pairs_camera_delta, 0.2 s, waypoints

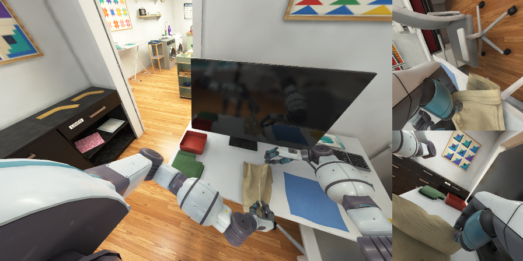R 457 194 820, -45 56 70, -79 -61 -3, 0, tips 20 52 151, 27 69 154, 6 66 152. L 323 380 667, 38 -28 88, -83 -53 18, 0, tips 21 -52 151, 25 -71 155, 6 -66 153. Base. Head 25 43. Camera 1080, 0 -73 -68

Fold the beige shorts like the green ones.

R: position x=+10 y=+21 z=+17 rotation rx=+0.0 ry=-0.7 rz=+1.4 thumb thumb_x=+5 thumb_y=+27 thumb_z=-12 index index_x=+1 index_y=-22 index_z=-9 middle middle_x=+1 middle_y=-6 middle_z=-3 | L: position x=+5 y=+10 z=+8 rotation rx=+2.5 ry=-0.8 rz=+6.0 thumb thumb_x=+4 thumb_y=-28 thumb_z=-13 index index_x=+4 index_y=+26 index_z=-11 middle middle_x=+1 middle_y=+6 middle_z=-3 | base forward=+0 left=+0 turn_left=+0.0
